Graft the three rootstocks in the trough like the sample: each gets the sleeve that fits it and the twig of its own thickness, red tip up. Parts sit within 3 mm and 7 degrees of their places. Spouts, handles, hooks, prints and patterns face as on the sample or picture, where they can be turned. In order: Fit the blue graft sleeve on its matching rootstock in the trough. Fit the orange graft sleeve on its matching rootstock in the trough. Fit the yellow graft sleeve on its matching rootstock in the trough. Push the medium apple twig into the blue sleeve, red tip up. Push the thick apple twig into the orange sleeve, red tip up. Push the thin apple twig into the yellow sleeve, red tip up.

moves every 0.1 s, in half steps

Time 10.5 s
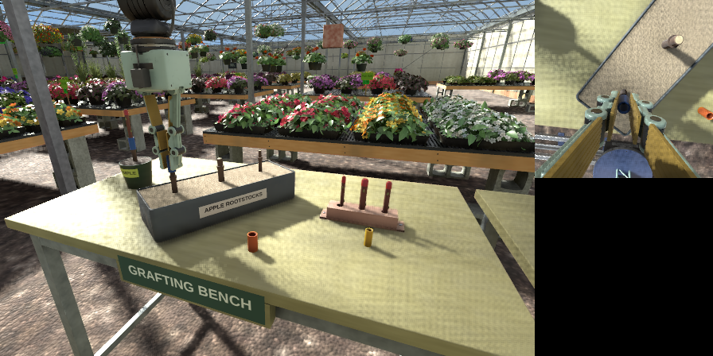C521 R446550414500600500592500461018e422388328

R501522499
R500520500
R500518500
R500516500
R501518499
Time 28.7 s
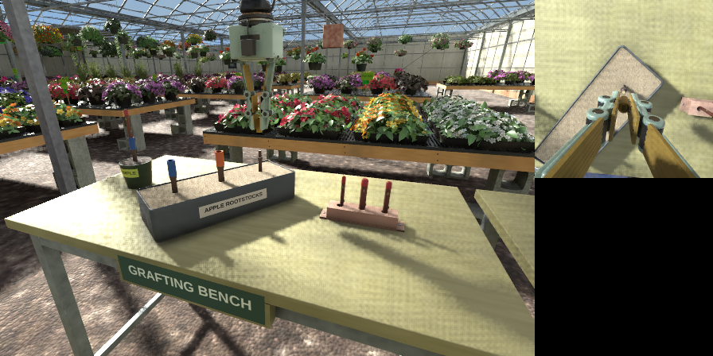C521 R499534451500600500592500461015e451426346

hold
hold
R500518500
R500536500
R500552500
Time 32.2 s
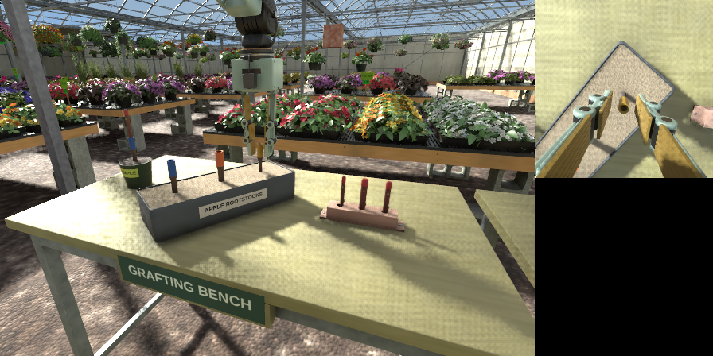C521 R499553451500600500592500461040e453432349

R501456499
R511428494500492500500
R527420487500482500500
R551434469499476501500
R572460456499476501500
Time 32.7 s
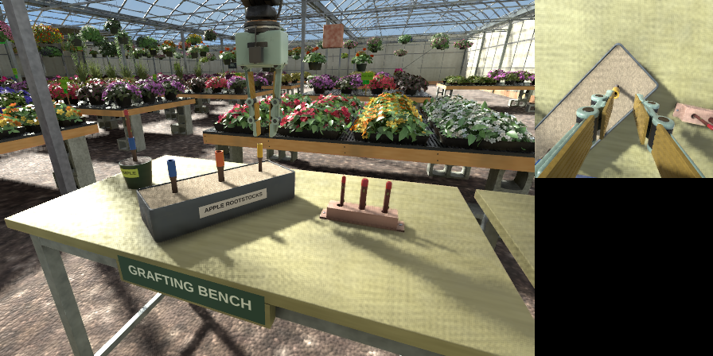C521 R505537448501600501596500472034e454425344

R586488450499476501500
R589506447499476501500
R589516447499476501500
R589516447499478499500
R588518449500478497500
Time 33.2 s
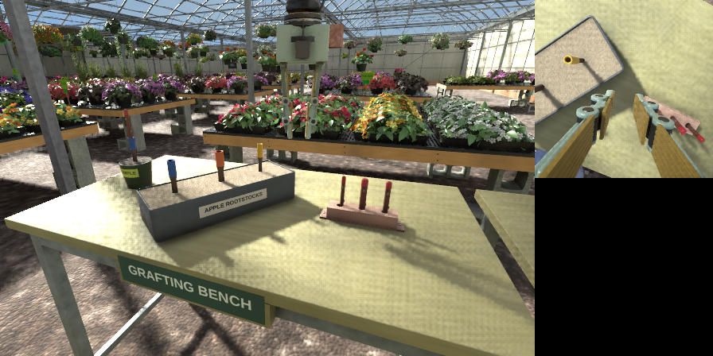C521 R528537434499600500600501494034e468425337

R588518449500476497500
R589516450499476499500
R589516450499476499500
R588518449499478499500
R586518447500478497500
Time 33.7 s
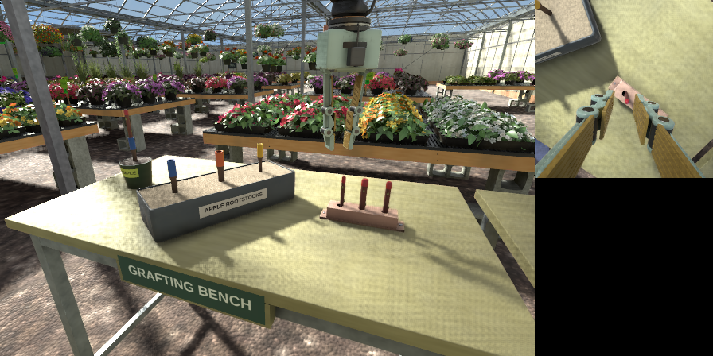C521 R552542420499600500599501516034e482430330

R588520449501476499500
R586522450501476499500
R582532452499478499500
R571538457499478499500
R549538473500478497500
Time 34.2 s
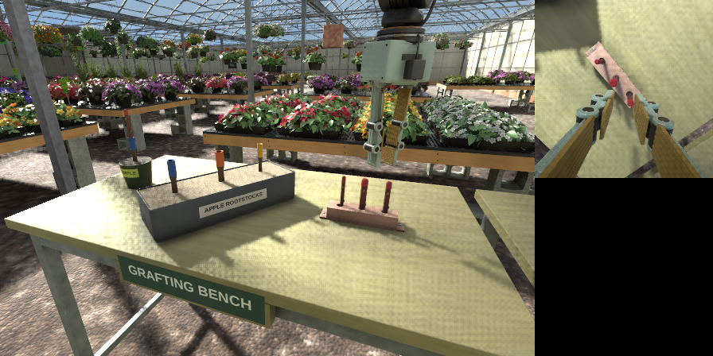C521 R574549407499600500593501538034e495440324

R525534486500478497500
R508518497500486497500
R503506500
hold
hold
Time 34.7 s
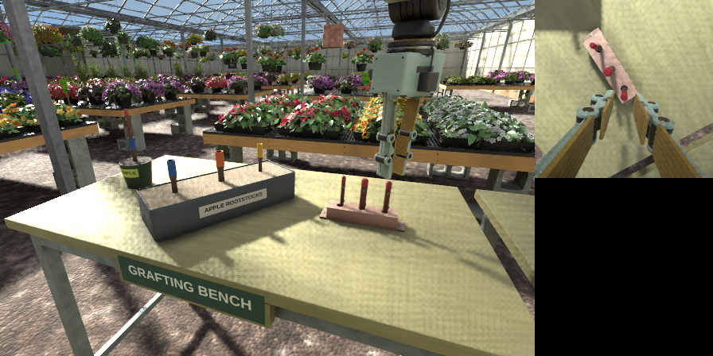C521 R577554406499600500588501547034e498443323

R500528500
R499558501
R500584503
R499584501
R500566500
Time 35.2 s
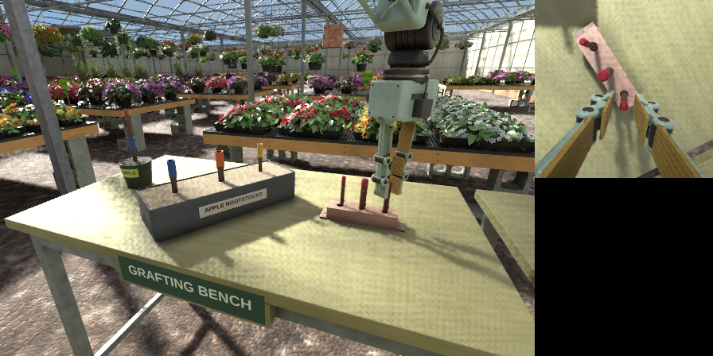C521 R577569406499600500588501547034e499450325

R500546500
R500518500
hold
hold
hold
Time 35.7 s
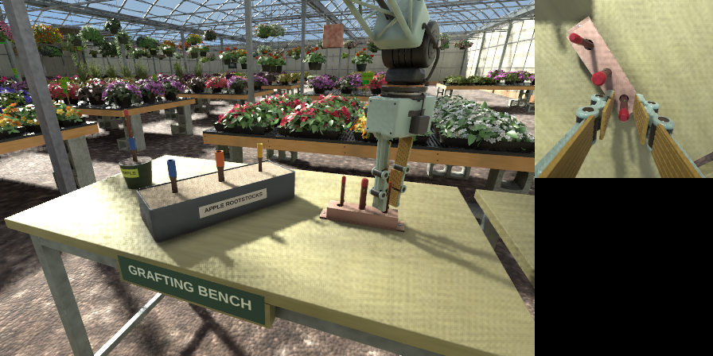C521 R577575406500600500588500547034e500452326

R500502500500500500466
hold
hold
hold
hold
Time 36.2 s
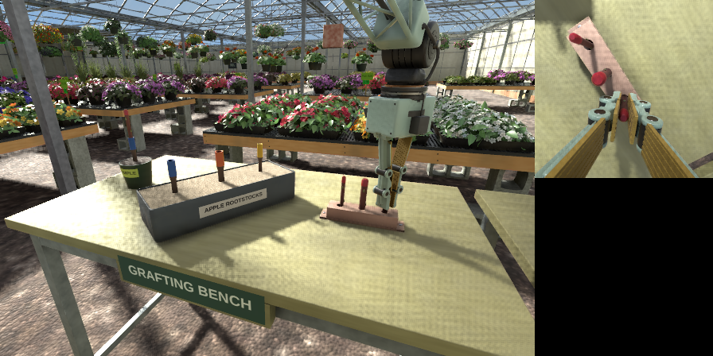C521 R577575406500600500588500547011e500452326

hold
R500496500
R500480500
R500462500500498500500
R500440500500492500500
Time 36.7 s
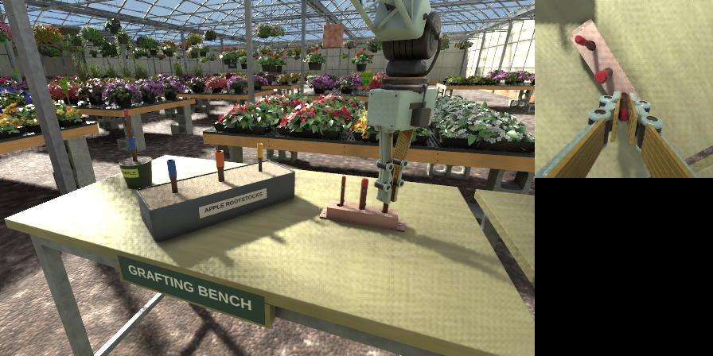C521 R577569406500600500588500548010e499450325

R500424500500486500500
R492406500500482500500
R479400501499480501500
R455404503497480500500
R434418504497482500500
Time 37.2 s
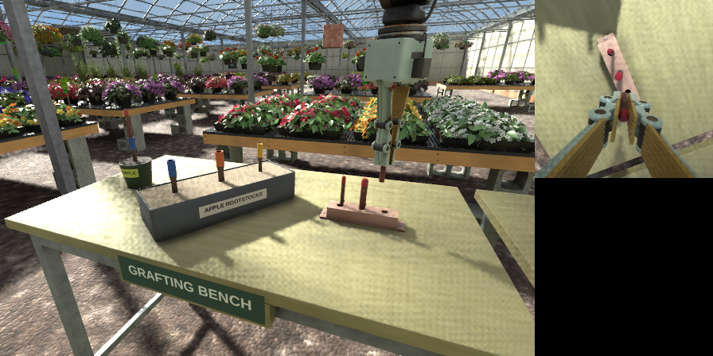C521 R571545406501600501578499562010e493434322

R412436506499482501500
R401454506499480501500
R394470505497480503500
R390476506497482503500
R391480507497482503500
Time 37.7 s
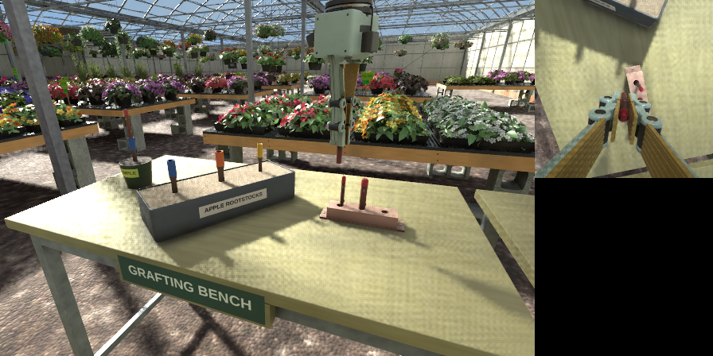C521 R543535408502600501566498575010e476410320

R390480509499480504500
R390478509499480504500
R391478507499482504500
R391480507497482503500
R390480506497482503500
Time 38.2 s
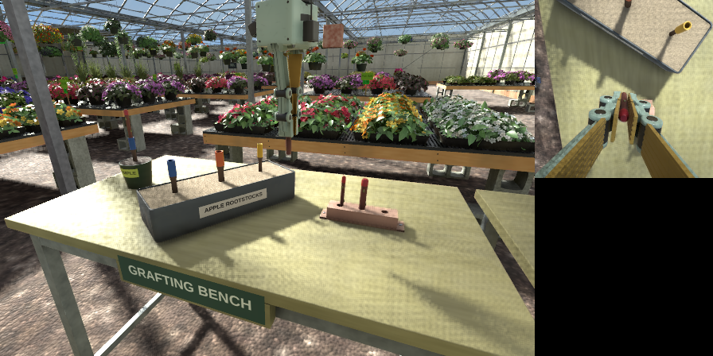C521 R514529410501600500551499586010e458395319

R388480507499482504500
R391478507499480504500
R391480507499480504500
R391480507500482503500
R391480507499482501500
